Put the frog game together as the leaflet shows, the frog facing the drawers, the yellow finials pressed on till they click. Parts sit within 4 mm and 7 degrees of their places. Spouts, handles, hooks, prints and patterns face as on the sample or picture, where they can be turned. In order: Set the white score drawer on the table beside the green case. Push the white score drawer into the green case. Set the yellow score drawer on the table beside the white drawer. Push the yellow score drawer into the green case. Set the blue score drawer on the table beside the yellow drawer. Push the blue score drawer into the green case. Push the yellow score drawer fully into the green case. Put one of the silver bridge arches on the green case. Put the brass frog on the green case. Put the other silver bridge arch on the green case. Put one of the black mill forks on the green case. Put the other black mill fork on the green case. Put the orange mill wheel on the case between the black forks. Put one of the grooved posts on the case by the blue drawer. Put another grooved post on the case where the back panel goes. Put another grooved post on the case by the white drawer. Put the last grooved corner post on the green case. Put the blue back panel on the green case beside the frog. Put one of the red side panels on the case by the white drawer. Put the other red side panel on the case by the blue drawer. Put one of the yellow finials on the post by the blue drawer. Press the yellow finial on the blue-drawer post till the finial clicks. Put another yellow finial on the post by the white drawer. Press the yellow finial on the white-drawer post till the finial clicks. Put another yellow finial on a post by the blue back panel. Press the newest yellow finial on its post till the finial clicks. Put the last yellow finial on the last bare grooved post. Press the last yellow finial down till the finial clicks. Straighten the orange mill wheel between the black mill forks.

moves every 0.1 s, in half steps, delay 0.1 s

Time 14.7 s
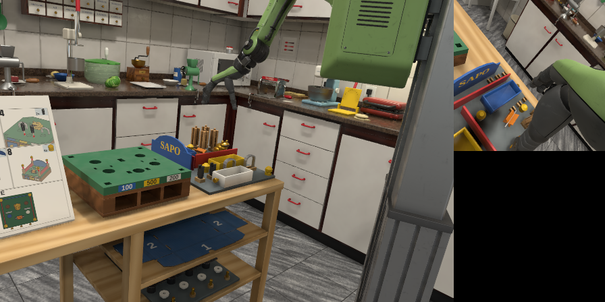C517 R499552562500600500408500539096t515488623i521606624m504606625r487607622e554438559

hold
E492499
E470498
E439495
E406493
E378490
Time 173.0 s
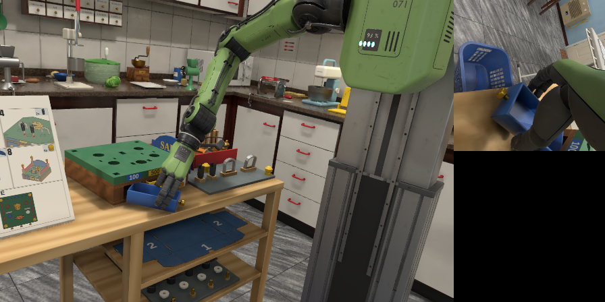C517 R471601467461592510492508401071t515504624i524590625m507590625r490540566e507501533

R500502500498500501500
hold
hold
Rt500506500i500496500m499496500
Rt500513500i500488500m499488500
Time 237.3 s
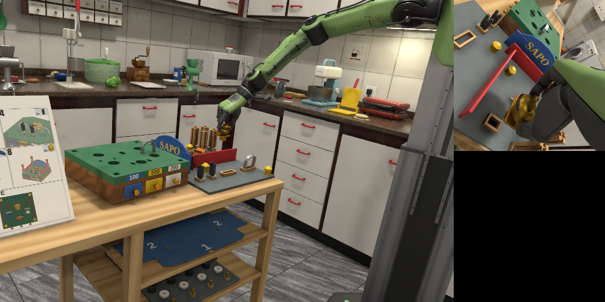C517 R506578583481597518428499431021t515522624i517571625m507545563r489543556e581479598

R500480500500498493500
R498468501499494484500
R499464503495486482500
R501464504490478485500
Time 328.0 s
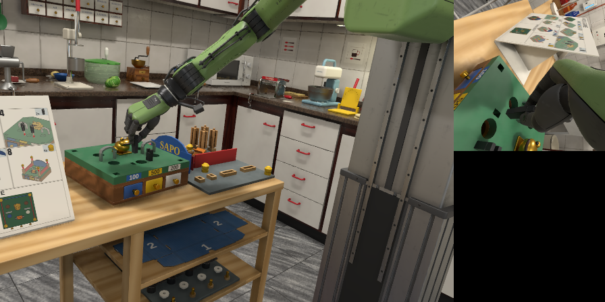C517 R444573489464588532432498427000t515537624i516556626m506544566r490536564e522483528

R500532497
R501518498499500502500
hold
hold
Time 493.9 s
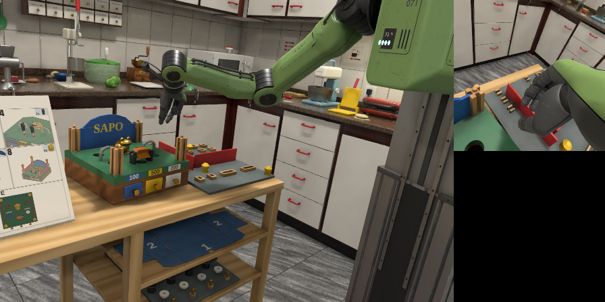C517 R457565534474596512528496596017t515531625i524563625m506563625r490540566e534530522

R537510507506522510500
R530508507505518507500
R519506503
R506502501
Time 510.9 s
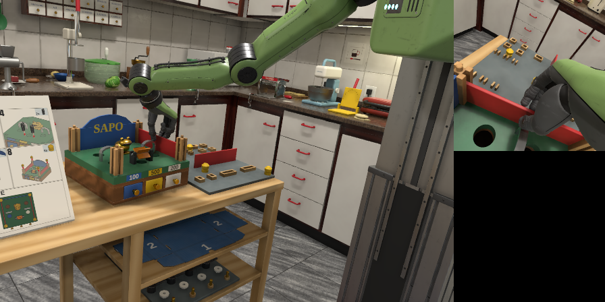C517 R454578525487598514568498573015t515532625i523562626m506562625r490539565e514513498

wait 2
R500496500
R500490500e500492500
R501486498e500486500
R501490498
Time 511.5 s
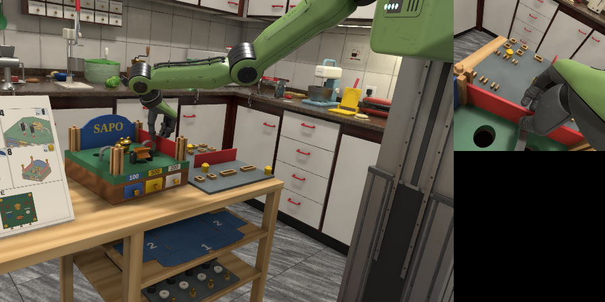C517 R454577525487598514568498573016t515532625i523562626m506562625r490540566e514513498

hold
hold
hold
R500480500503500499500t500498500i500501500m500502500
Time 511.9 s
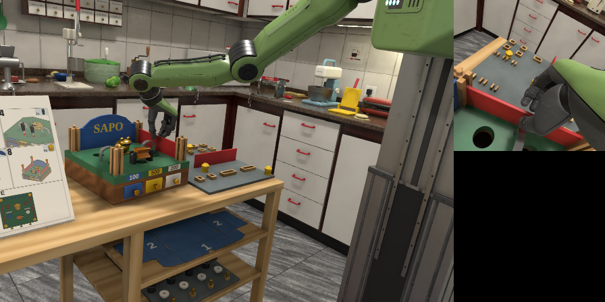C517 R454575525487598514568498573016t515532625i523562626m506562625r490540566e514511498

R500458500504500498500
R501444503505496496500m500501500
R504446505504490493500
R507470512503478492500
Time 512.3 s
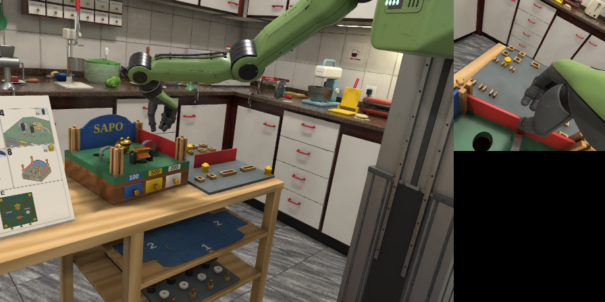C517 R454568525488598516567496574019t514530625i523563626m506564625r490540566e515511500

R508498517501470491500
R509512518501466491500
R509514518501466491500
R509516516502466489500
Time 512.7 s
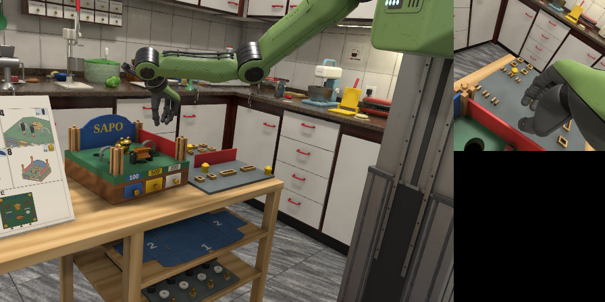C517 R455565529491598516550491586019t514530625i523563626m506564625r490540566e520512506

R511516512501464488500
R510514509502464489500
R512514511502466489500
R512514511502466487500
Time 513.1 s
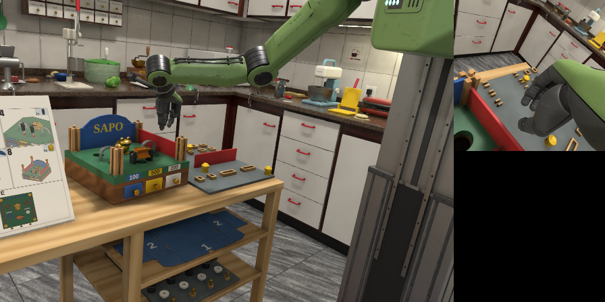C517 R458569532495599515525486596019t514530625i523563626m506564625r490540566e526514512

R512514508502466487500
R513514506503466488500
R514514505503466488500
R515512503503468488500
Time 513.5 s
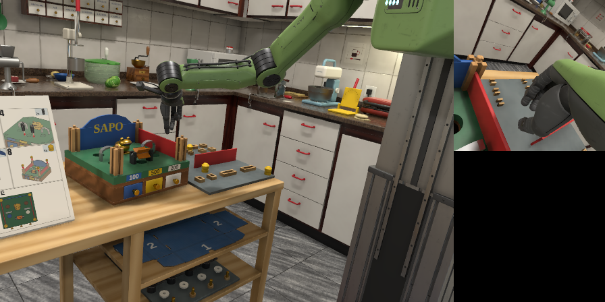C517 R460572534501599517498483599019t514530625i523563626m506564625r490540566e532514517

R516512501503468485500
R516514501503466485500
R519516501503466485500
R520516499505468486500
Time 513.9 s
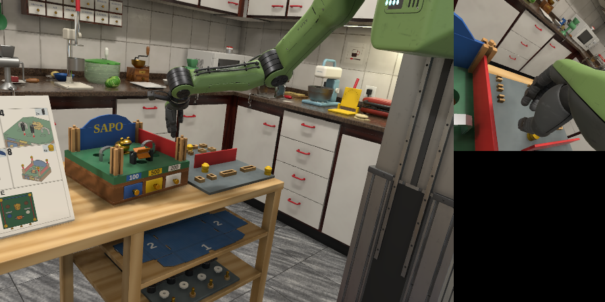C517 R464575534507598520472482594019t514530625i523563626m506564625r490540566e538514522

R518514498503468488500
R519514496503468485500
R521514495503468485500
R521514495503468485500
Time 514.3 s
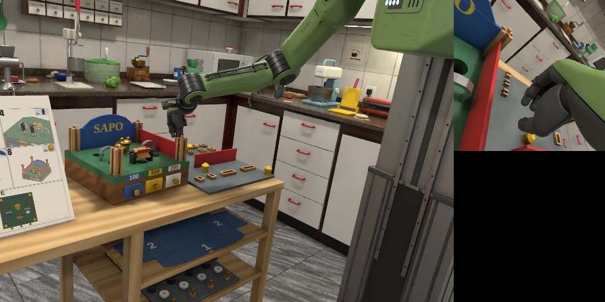C517 R469578534512596525448484584019t514530625i523563626m506564625r490540566e543513526

R522516496503468485500
R521514495502470487500
R519512493503474488500
R516510494502478489500
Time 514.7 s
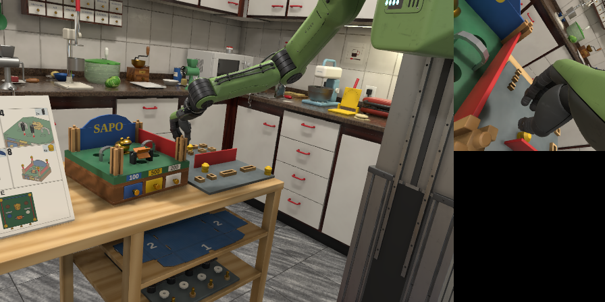C517 R473581534515594531428489569019t514530625i523563626m506564625r490540566e548512530

R513510495501482491500
R508506496501490496500
hold
hold
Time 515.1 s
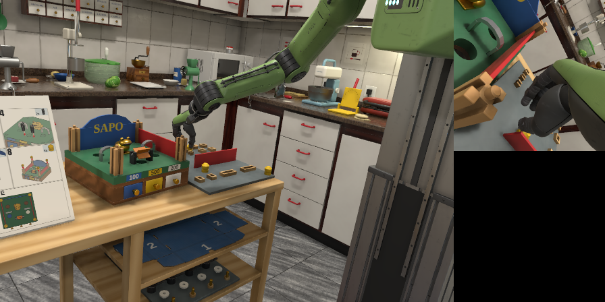C517 R476582533517592534419493558019t514530625i523563626m506564625r490540566e551511532

R500500500500500500500 B500500499
B497500489
B493500472
R503500502 B489500456
R506500506 B488501449
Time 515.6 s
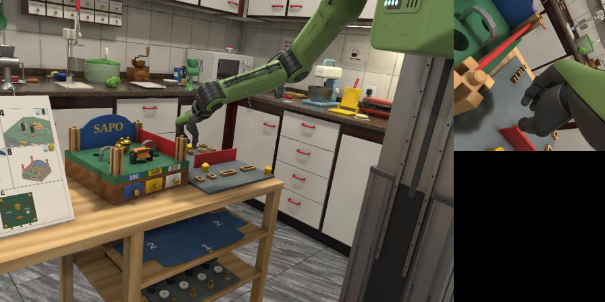C517 R480583538518592534421493561019t514530625i523563626m506564625r490540566e556511534

B488500453
B492500468
hold
R494498493
